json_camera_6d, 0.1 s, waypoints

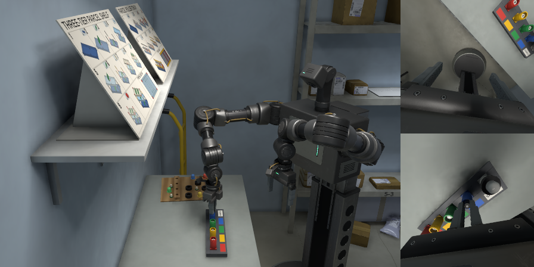R 59 365 1705, 1 93 37, 50 -33 80, 13. L 322 249 1447, 1 93 37, -50 -32 80, 110. Base. Camera 1060, -1 -93 -37
{"right": {"position": [0.059, 0.365, 1.705], "rotation": [-0.868, -0.179, 0.463, 0.497, -0.327, 0.804], "gripper": 0.013}, "left": {"position": [0.322, 0.249, 1.447], "rotation": [-0.866, 0.193, -0.462, -0.501, -0.320, 0.804], "gripper": 0.110}, "base": [0.000, 0.000, 0.000]}

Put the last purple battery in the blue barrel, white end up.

{"right": {"position": [0.058, 0.364, 1.705], "rotation": [-0.874, -0.172, 0.455, 0.486, -0.327, 0.810], "gripper": 0.028}, "left": {"position": [0.322, 0.249, 1.447], "rotation": [-0.866, 0.193, -0.462, -0.501, -0.320, 0.804], "gripper": 0.110}, "base": [0.000, 0.000, -0.001]}
